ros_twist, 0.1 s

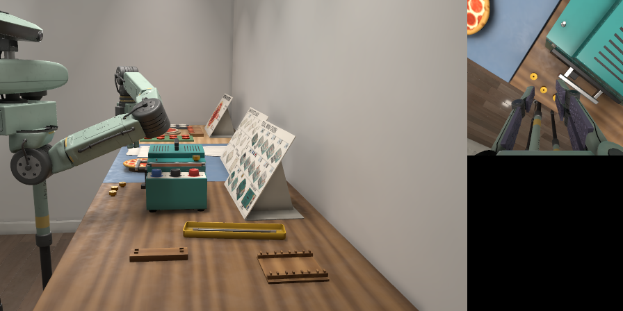R 288 405 179, 1 0 -100, 89 -45 1, 38. Base. Camera 1199 -1028 473, -32 93 -20, 94 33 2

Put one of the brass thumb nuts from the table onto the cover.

twist: {linear: {x: -0.107, y: 0.023, z: -0.194}, angular: {x: -0.01, y: 0.00, z: 1.39}}
gripper: {position: 0.038}
cmd_vel: {linear: {x: 0.000, y: 0.000}, angular: {z: 0.00}}
